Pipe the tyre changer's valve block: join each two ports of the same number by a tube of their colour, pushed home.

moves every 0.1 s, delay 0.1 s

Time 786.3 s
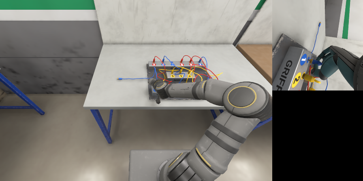C550 R531647388545567558424495565003t513527590i515547592m506538553e569567296 E500550

Rt503512495i502488493
hold
hold
R502502500t504514494i503486491
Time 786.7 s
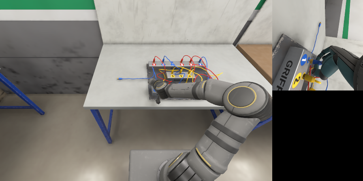C550 R531647388546567558424495565003t512527590i515547592m506538553e569567296 E500550

R502504499t504518491i504482488
R503506498t504518490i504482487
R504507498
hold
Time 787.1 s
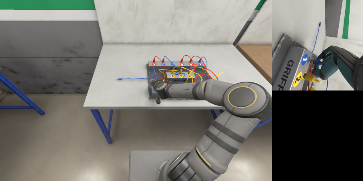C550 R531647388545567558424495565002t512528589i515547592m506538553e570567296 E500550

R504506499499500500500
hold
hold
hold
